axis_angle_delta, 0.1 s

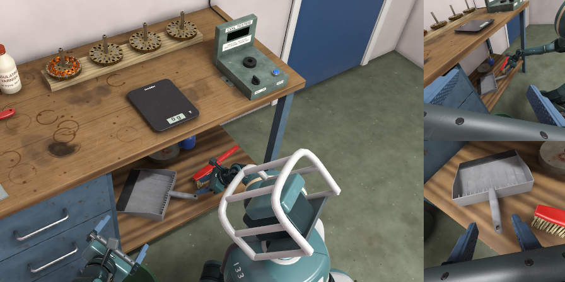R 319 -566 355, 72 -1 -70, -1 -100 1, 55. L 418 32 883, -8 -93 -35, -87 24 -43, 110. Camera 155 629 1923, 8 -68 -73, -98 -19 7

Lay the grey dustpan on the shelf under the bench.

done
